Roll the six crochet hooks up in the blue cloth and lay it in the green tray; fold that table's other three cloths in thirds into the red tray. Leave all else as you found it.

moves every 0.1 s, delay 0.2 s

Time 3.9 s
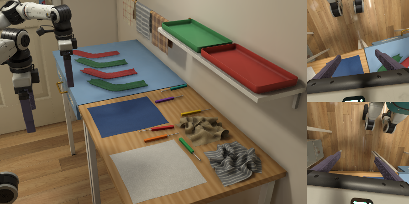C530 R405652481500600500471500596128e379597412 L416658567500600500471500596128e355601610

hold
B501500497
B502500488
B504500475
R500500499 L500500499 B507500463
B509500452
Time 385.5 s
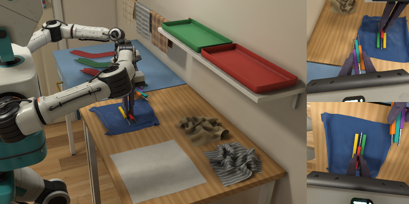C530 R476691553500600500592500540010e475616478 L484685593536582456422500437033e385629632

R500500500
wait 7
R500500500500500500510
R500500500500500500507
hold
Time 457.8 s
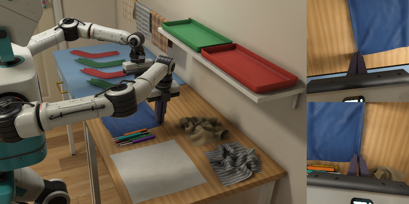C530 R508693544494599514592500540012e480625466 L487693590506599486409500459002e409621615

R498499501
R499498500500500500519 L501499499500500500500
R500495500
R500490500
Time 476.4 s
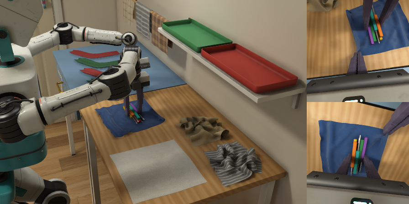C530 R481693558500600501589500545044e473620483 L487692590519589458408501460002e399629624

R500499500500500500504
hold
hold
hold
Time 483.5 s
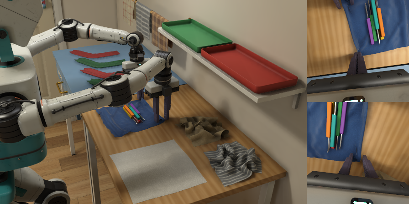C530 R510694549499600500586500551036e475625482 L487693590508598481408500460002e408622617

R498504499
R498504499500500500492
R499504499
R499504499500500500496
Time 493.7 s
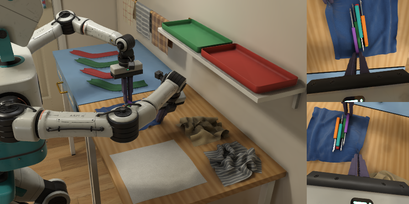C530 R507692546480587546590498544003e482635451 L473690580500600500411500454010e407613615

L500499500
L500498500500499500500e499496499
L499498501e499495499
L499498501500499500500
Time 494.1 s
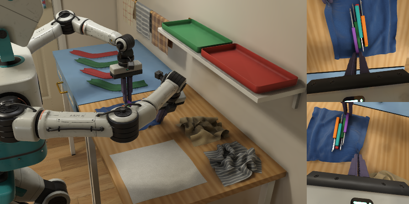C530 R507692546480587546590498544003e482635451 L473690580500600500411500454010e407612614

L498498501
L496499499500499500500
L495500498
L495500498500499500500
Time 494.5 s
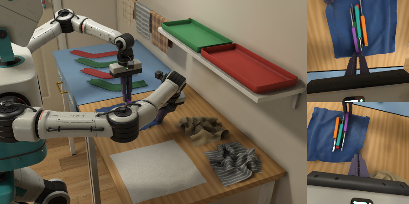C530 R507692546480587546590498544003e482635451 L472689580500600500412500452010e406611615

L495500499
L496501499500499501500
L498502499
L499503499
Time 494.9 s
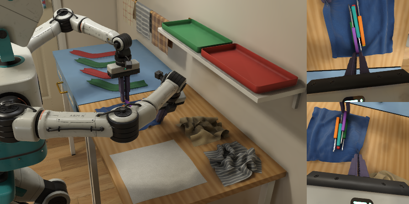C530 R507692546480587546590498544003e482635451 L470689579500600500413500451010e405611616

L500503500
L500503500
hold
hold
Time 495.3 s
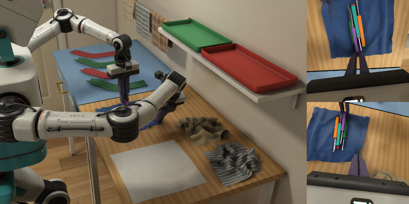C530 R507692546480587546590498544003e482635451 L469690579499600500413499451010e406611615

L500500500500500500500
L500500500
hold
hold
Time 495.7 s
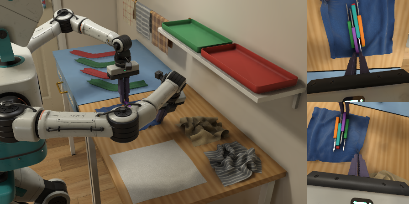C530 R507692546480587546590498544003e482635451 L470690579499600500413500451010e406611616

hold
L500498500
L500497500
L500496500
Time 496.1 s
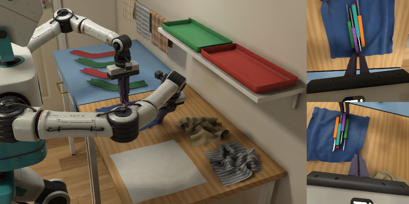C530 R507692546480587546590498544003e482635451 L469690579499600500413500451010e405611616

L501497500
L502498499
L504499498
L506500497
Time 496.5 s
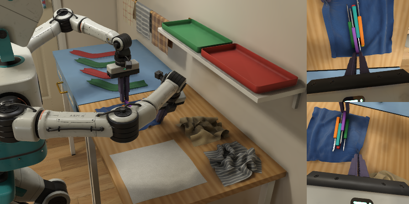C530 R507692546480587546590498544003e482635451 L470689579499600500413500451010e406611615

L507501496500501499500
L507500495
L507500495
L506500496
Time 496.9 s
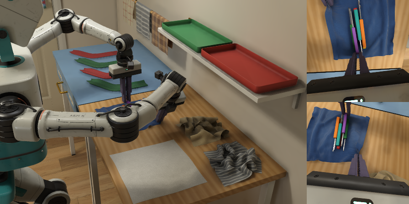C530 R507692546480587546590498544003e482635451 L473689577500600500413500452010e408611613

L505500497499501500500
L503500498
L501502499
L500503500
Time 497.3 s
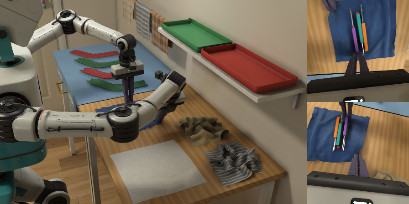C530 R507692546480587546590498544003e482635451 L475689576500600499412500452010e410612612

L500503501
L500503501
L500503500
hold
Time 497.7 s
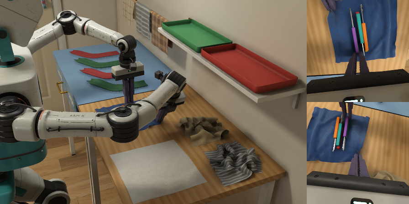C530 R507692546480587546590498544003e482635451 L475690576500600499412500452010e410612612

L500501500500500500509
hold
L500501500500500500510
L500501500500500500506
hold
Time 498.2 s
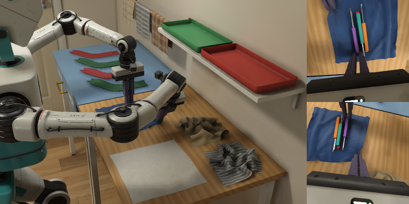C530 R507692546480587546590498544003e482635451 L475691576500600499412500452010e410612612

hold
hold
L500499500
hold
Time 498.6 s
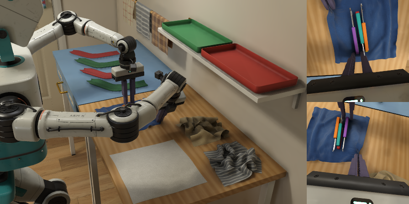C530 R507692546480587546590498544003e482635451 L475691576500600499412500452016e410613612

hold
hold
L500498500
L499495501
L499492501
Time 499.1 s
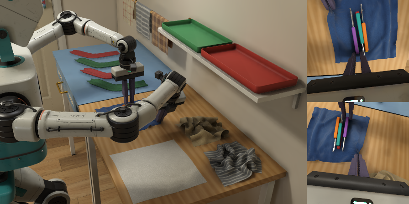C530 R507692546480587546590498544003e482635451 L475691576500600499412500452016e410612612

L499492501
L500493501
L500494500501500500508
L501496497
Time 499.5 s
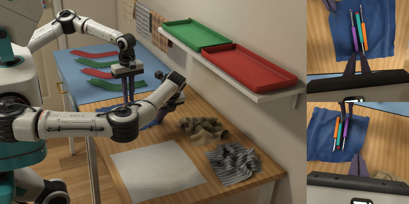C530 R507692546480587546590498544003e482635451 L475687576500600499412500452016e409611612

L501499493500500500515
L502500489
L503501486500500500507
L504501485
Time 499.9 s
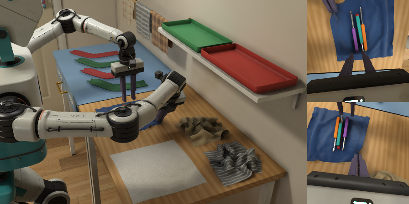C530 R507692546480587546590498544003e482635451 L475686574500600500412500452031e410610611

L504500484500500500508
L504500483
L504500484500500500507
L504500485
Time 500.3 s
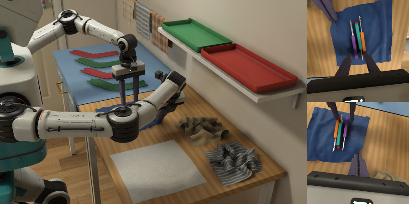C530 R507692546480587546590498544003e482635451 L477686567500600500412500452046e414610606

L504500486500500500507
L503500489
L502500491
hold
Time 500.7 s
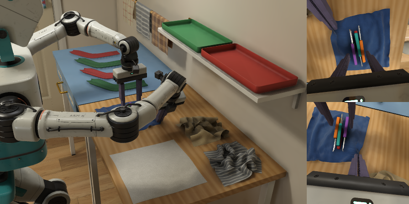C530 R507692546480587546590498544003e482635451 L479686561500600500412500452060e417611602

L500500499
L500500500
hold
hold
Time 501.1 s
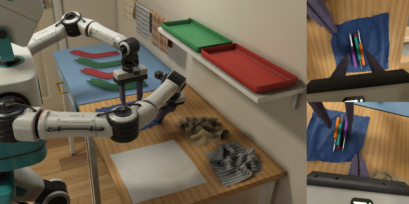C530 R507692546480587546590498544003e482635451 L479686559500600500412500452060e417611601

L500502500500499500500
L500505500500499500497
L500507500
L500508500e501500499
L500509500
L501508500500499500500
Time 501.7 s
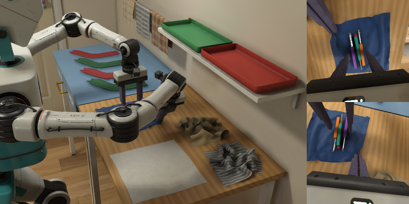C530 R507692546480587546590498544003e482635451 L479688559500600500413500451059e418611601

L500507500
L500505500
L500504500
L500504500
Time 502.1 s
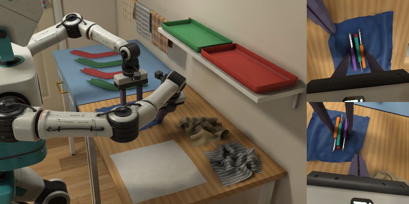C530 R507692546480587546590498544003e482635451 L479692559500600500413500451057e418612601

hold
L500501500
L500500500500500500496
hold
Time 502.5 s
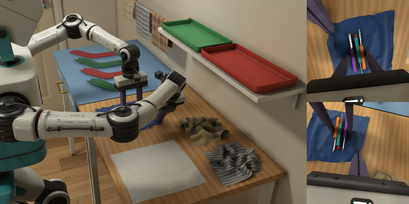C530 R507692546480587546590498544003e482635451 L479693559500600500413500451057e418613601

L501500500500500500493
hold
hold
L500500501
L500500501500500500497
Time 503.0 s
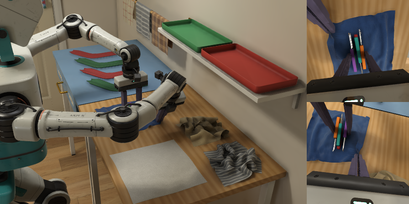C530 R507692546480587546590498544003e482635451 L479693559500600500413500451050e419613601

hold
L501500500500500500497
hold
L501500500
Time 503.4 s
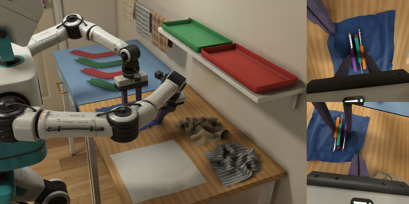C530 R507692546480587546590498544003e482635451 L479693559500600500413500451044e419613601

hold
hold
L501500500500500500495
L501500501
L501500501
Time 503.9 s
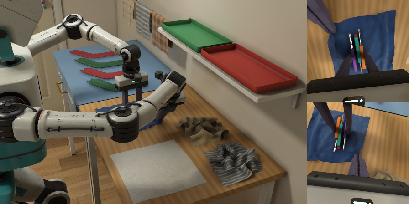C530 R507692546480587546590498544003e482635451 L480693559500600500413500451039e419613601

hold
hold
L500500500500500500497
hold
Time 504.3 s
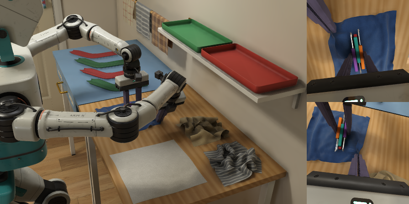C530 R507692546480587546590498544003e482635451 L480693560500600500413500451039e419613601

L500500500500500500496
hold
L500500500500500500493
hold
hold
hold
L500500500500500500504
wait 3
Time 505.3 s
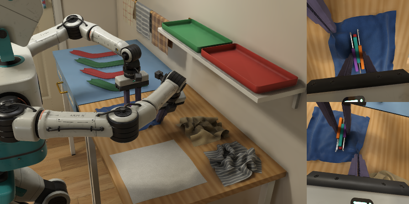C530 R507692546480587546590498544003e482635451 L480693560500600500413500451034e419613601

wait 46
L500499500500502500500
L500498500500503499500
L500498500500503499500
L500499499500503500500
L499499499500503500500
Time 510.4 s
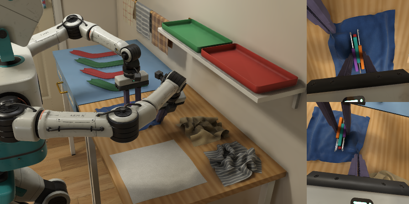C530 R507692546480587546590498544003e482635451 L480693559501600500411501454034e418613601

L499500500500503500500
L500500501500502500500
L500501500
hold
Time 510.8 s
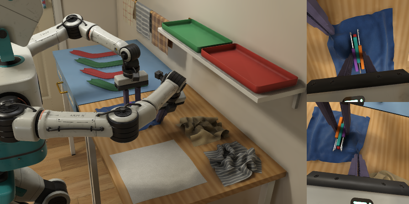C530 R507692546480587546590498544003e482635451 L480693559501600500410500457034e418613601

L500501500
L500501500
hold
hold
L500500500500500500510
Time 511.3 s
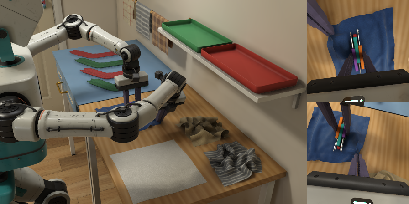C530 R507692546480587546590498544003e482635451 L480693559500600500410500457034e419613601

hold
L500500500500500500506
hold
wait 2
L500500500500500500506
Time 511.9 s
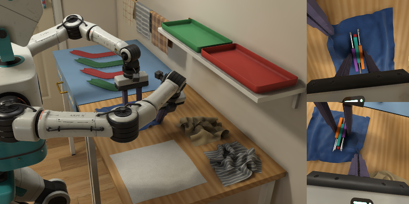C530 R507692546480587546590498544003e482635451 L480693559500600500410500457040e419613601

hold
hold
hold
L500499500
L500496500
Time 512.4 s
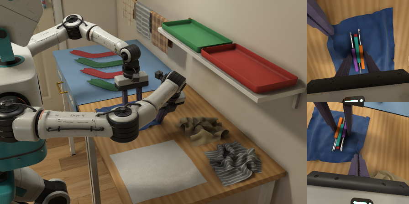C530 R507692546480587546590498544003e482635451 L480693559500600500410500457046e419613601

L500492500
L500489500
L500487500
L500487500
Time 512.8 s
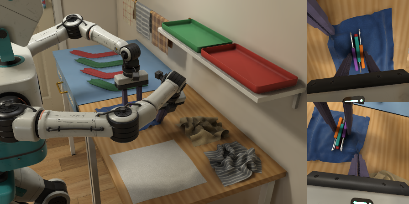C530 R507692546480587546590498544003e482635451 L480691559500600500410500457046e418612601

L500489501
L501493504
L503496508500501500497
L504497512
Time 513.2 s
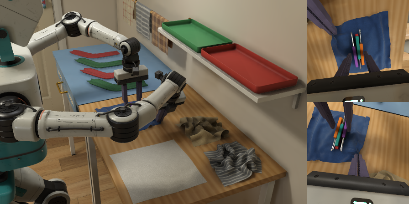C530 R507692546480587546590498544003e482635451 L480686560501600500409500457046e417610601

L505498515
R500500500499500499500 L505499517
R500500500498500499500 L506499518501501501500
R500500500497500499500 L506498519501501501497
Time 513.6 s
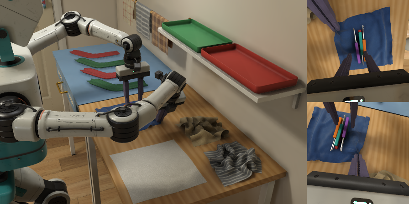C530 R507692546480587545590498544003e482635451 L482684565500600500409500458043e416611603

R500500500497501499500 L506499518500501500495
R500500500497501499500 L506499518
R500500500497500499500 L506499516
R500500500497500499500 L507500514
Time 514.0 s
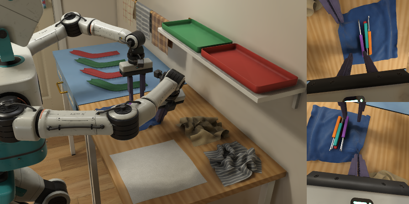C530 R507692546482589542590498544003e482633453 L484684574500600500409500460038e416612604

R500500500497500499500 L507502513500501500500
R500500500497501499500 L506504512
R500500500497501499500 L506505512501501500497
R499500500497500499500 L507506512501501500500
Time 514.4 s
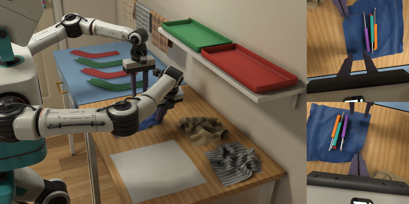C530 R507692546483591538590498544003e482632455 L487684580500600500408500460038e416614605

R500500500498500499500 L507506512500501500500
R500500500499500499500 L506506511
L505505509500501500500
L505504508
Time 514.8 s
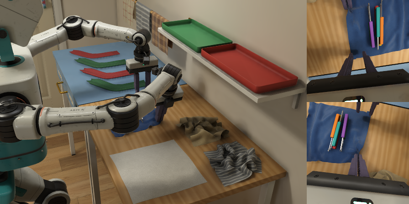C530 R507692546485593535590498543003e482631456 L490687585499600500408499462035e418616604

L504503506500501499500
L502502503
hold
L500500500
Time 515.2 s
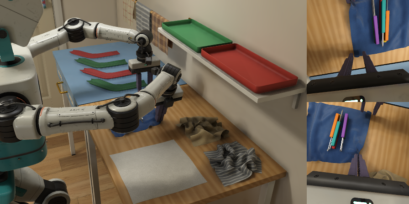C530 R507692546485593535590498543003e482631456 L492688588500600500407500463035e418618604

hold
hold
L501502500
L502505501501499500500
L502507501
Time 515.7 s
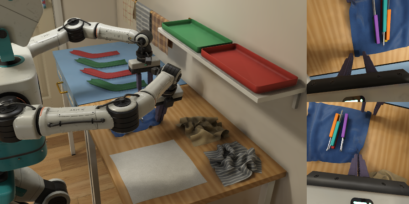C530 R507692546485593535590498543003e482631456 L492689589500600500407500463035e418618604

L502507500500499500500
L501506500
L501506500500499500500
L500505501
